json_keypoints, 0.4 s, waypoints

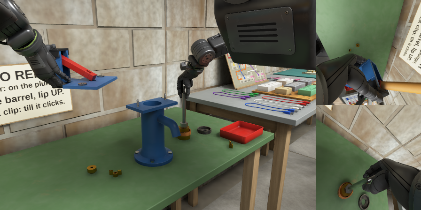R 548 -142 185, 0 0 -100, 99 -11 0, 12, tips 10 25 105, 20 50 106, 5 49 105, -8 36 47, -18 35 43. L 517 334 346, 75 -66 -7, 11 1 99, 81, tips 13 10 103, 19 -95 102, 4 -94 105, -9 -96 100, -24 -82 89. Base. Camera -193 462 414, 81 -52 -27, -55 -84 -2
{"right": {"points": [547.9, -142.2, 305.4, 531.6, -140.0, 185.4, 563.6, -143.4, 185.3], "thumb": [9.7, 25.0, 104.8], "index": [20.5, 50.1, 105.9], "middle": [5.0, 49.3, 105.4], "ring": [-8.4, 36.4, 46.9], "little": [-18.2, 34.6, 43.0]}, "left": {"points": [427.0, 412.8, 355.0, 522.3, 334.4, 396.2, 511.2, 333.0, 296.2], "thumb": [13.2, 9.9, 103.0], "index": [18.9, -95.0, 101.8], "middle": [3.8, -93.8, 105.2], "ring": [-9.3, -96.2, 100.0], "little": [-23.9, -82.2, 88.8]}, "base": [0.0, 0.0, 0.000]}

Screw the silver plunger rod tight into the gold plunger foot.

{"right": {"points": [547.0, -141.4, 305.5, 526.5, -149.5, 185.6, 565.9, -133.5, 185.4], "thumb": [12.5, 21.8, 104.8], "index": [20.4, 56.8, 105.9], "middle": [5.0, 56.3, 105.4], "ring": [-8.3, 33.9, 51.6], "little": [-18.1, 33.4, 47.1]}, "left": {"points": [426.1, 412.5, 357.5, 521.6, 334.8, 397.5, 509.9, 331.5, 301.2], "thumb": [16.5, -33.1, 102.9], "index": [16.1, -47.6, 106.0], "middle": [4.3, -61.9, 104.9], "ring": [-9.7, -73.7, 104.8]}, "base": [0.1, -0.1, 0.000]}
